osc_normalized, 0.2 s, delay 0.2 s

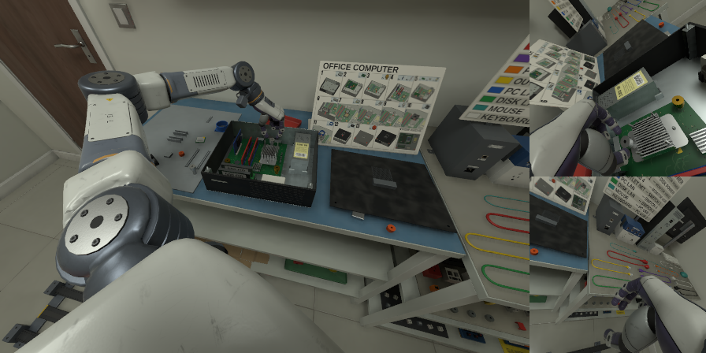R 420 -270 186, 0 0 -100, 100 0 0, 37, tips 15 20 124, 24 73 125, 6 73 125, -10 40 66, -22 39 60. L 537 453 81, 0 0 -100, -67 74 0, 13, tips 15 -27 124, 15 -67 125, 7 -43 74, -10 -40 66, -21 -39 60. Base. Head 45 48. Camera 105 56 507, 47 48 -74, 71 -70 0

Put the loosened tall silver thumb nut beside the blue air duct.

[0.000, 0.000, 0.000, 0.000, 0.000, 0.000, 0.22, 0.000, 0.000, 0.000, 0.000, 0.000, 0.000, 0.000, 0.000, 0.000, 0.000, 0.000, 0.000, 0.000, 0.000, 0.000, 0.004, -0.001, 0.003, -0.003, -0.002, -0.712, 0.72, 0.000, 0.000, 0.000, 0.000, 0.000, 0.000, 0.000, 0.000, 0.000, 0.000, 0.000, 0.000, 0.000, 0.000, 0.000, 0.000, 0.000, 0.000, 0.000, 0.000]
